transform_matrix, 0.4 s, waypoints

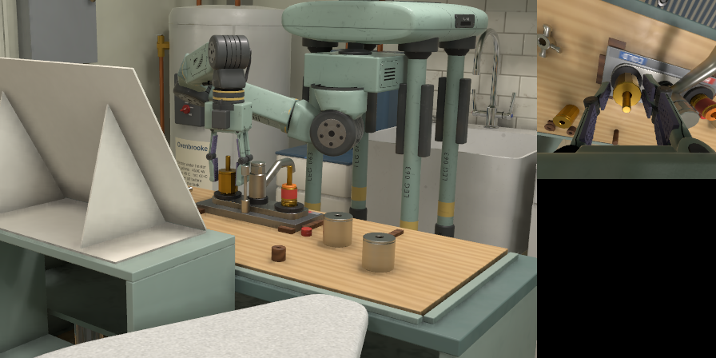R 576 -47 87, 0 0 -100, -26 97 0, 50. Camera 1732 893 412, -79 -57 -22, -59 81 2
matrix: -0.966 -0.260 0.000 0.576 -0.260 0.966 -0.001 -0.047 0.000 -0.001 -1.000 0.087; gripper: 0.050

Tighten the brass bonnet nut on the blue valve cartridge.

matrix: -0.966 -0.259 0.001 0.575 -0.259 0.966 -0.003 -0.047 0.000 -0.003 -1.000 0.087; gripper: 0.029
